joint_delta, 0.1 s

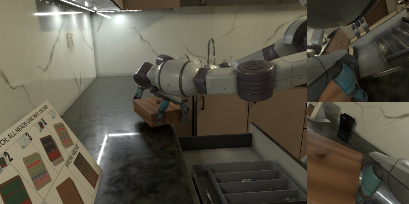R joints 82 41 -40 84 56 -71 14, 890 -282 878, -4 10 -99, 97 23 -2, 98, tips 14 0 153, 29 119 154, 9 117 154. L joints 108 12 -79 53 109 -107 -122, 795 -12 871, 3 -8 -100, 97 25 1, 100, tips 21 2 154, 34 -118 155, 9 -118 154. Torso joints 395. Base. Camera 916 1100 1284, -3 -96 -28, -100 5 -4

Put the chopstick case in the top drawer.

R499499498509499500502501t507499501i504498501m500500500 L502497503500503502503501t489502498i500501500m496502500 B499500500
